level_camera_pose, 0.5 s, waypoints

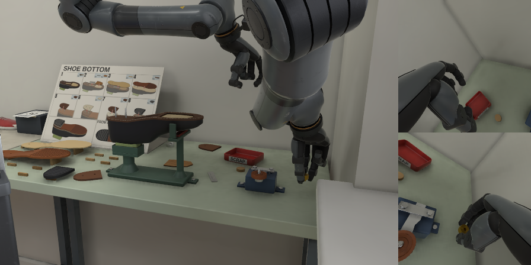R 241 287 729, -1 100 -1, 62 1 78, 13, tips 17 32 123, 25 63 124, 6 61 124, -14 43 56. L 125 107 888, 0 100 0, -70 0 -71, 28, tips 17 -16 108, 27 -77 109, 6 -43 75, -13 -40 67. Camera 338, 0 25 97, 100 -1 0
R560572432499600499562501578013t500500500i500500500m500500500r500500500 L531527472500600500430500429028t500500500i500500500m500500500r500500500

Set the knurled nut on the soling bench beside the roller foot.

R560581432499600499565501576000t502509498i500495499m500496498
